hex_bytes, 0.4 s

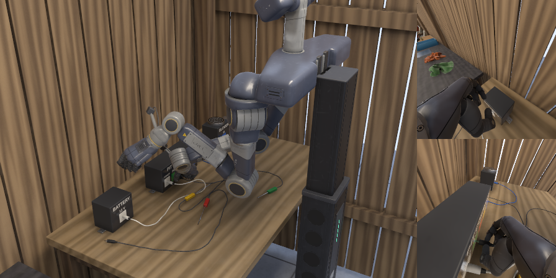R -131 1014 1687, -35 90 27, 60 0 80, 1, tips 17 34 107, 19 55 109, 7 45 63, -10 43 56, -22 42 51. L -277 806 1432, -27 88 39, 83 0 56, 12, tips 18 -28 106, 18 -66 108, 6 -44 74, -9 -40 66, -21 -39 60. Base. Camera 1048, 0 44 90, 100 1 0

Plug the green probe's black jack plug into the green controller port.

8547F58277F47C0816FF681B8E974A82F73975080080080C8027FE80E800800800800800800800800800E05800800800800800800800800800800800800800800800800800800
